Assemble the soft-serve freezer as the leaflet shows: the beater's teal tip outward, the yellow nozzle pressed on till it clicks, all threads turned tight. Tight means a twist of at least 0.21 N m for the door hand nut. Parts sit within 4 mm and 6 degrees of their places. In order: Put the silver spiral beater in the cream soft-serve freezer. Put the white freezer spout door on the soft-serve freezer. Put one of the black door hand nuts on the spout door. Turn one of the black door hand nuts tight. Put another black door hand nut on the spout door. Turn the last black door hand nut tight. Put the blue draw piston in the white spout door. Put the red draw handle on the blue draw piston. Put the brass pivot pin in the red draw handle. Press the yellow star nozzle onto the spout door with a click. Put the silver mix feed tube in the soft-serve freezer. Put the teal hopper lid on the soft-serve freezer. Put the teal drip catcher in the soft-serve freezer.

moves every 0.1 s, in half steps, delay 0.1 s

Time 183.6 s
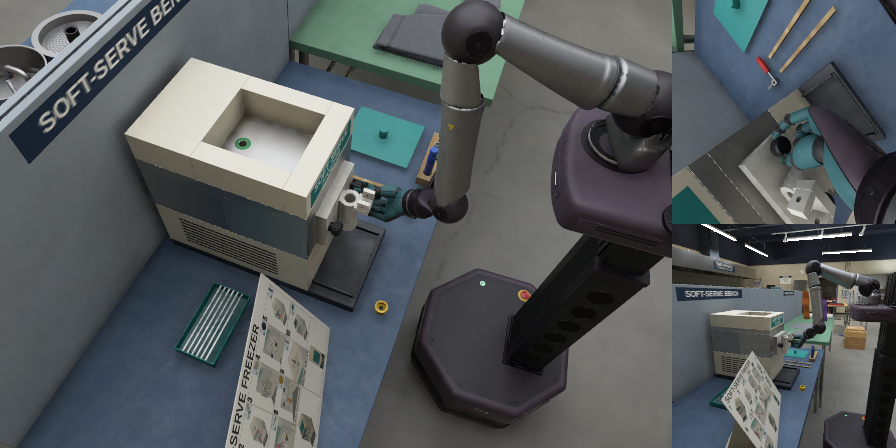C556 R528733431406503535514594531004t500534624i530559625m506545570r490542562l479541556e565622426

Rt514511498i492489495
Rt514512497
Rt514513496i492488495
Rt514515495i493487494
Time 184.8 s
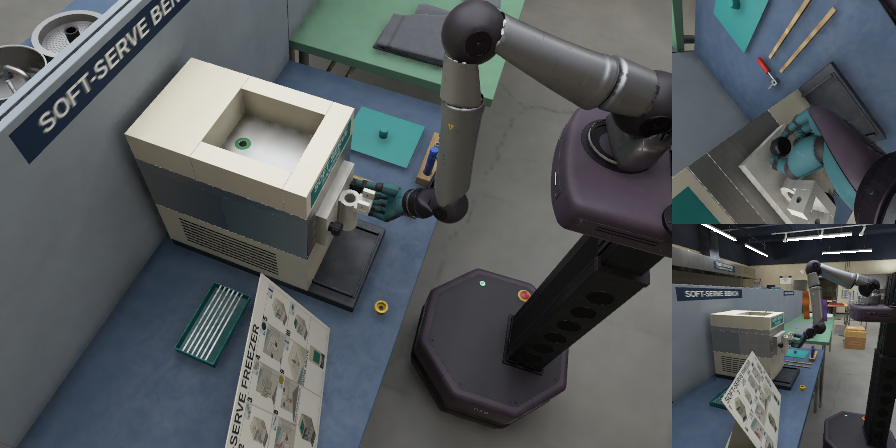C556 R528733432406503535514594531019t517524624i515570625m506545570r490542562l479541556e565622426

Rt483504500i515496500
Rt483508500i516492500
Rt490509500i509491500
Rt501512499i499488498
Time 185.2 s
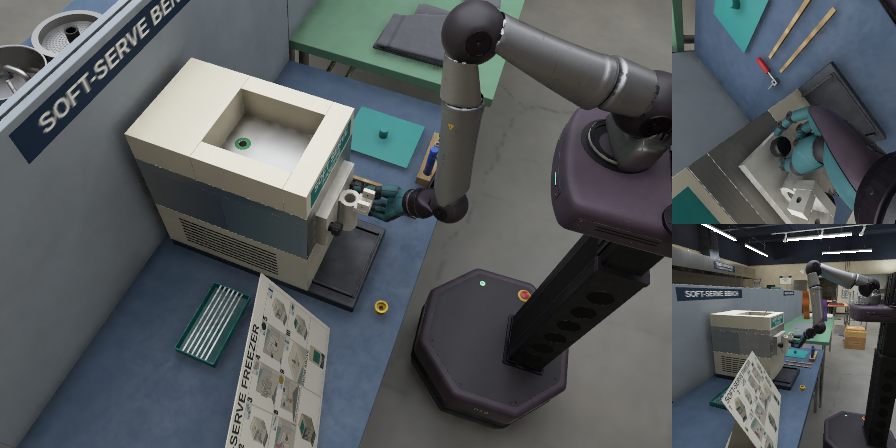C556 R528733431406503535514594531013t499528625i532566625m506545570r490542562l479541556e565622426

Rt510516498i492485496
Rt513516498i491485495
Rt515510499i493489496
hold
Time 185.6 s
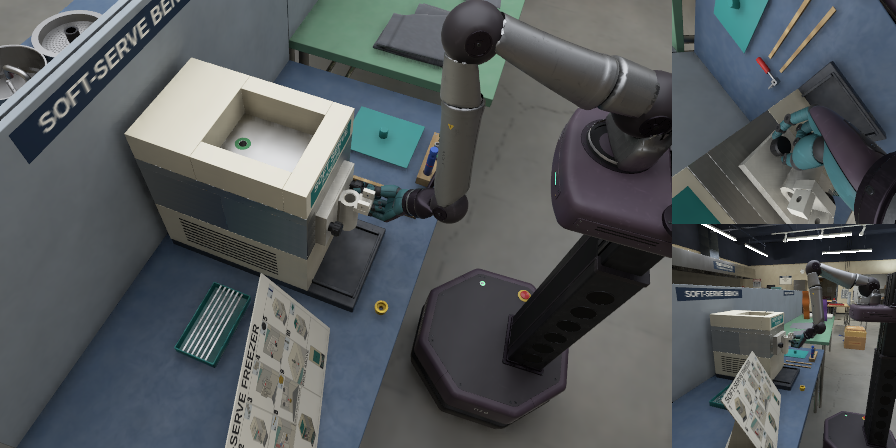C556 R528733431406503535514594531004t499534624i529560625m506545570r490542562l479541556e565622426

Rt515511498i493488495
Rt515512496i493488494
R501498503t515514495i492487494
Rt515515495i493486495e500504509
